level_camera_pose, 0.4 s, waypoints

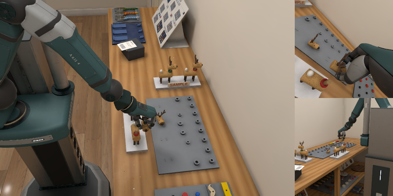R 9 746 590, 2 100 -5, 100 -2 9, 12, tips 15 27 124, 16 63 125, 6 44 64. Base. Camera 1707, 1 71 71, 100 -2 0
R502686398502600495600498509012t500500500i500500500m500500500 B500500500

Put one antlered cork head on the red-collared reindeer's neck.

R493684395502600493600499509000t501513497i502488496
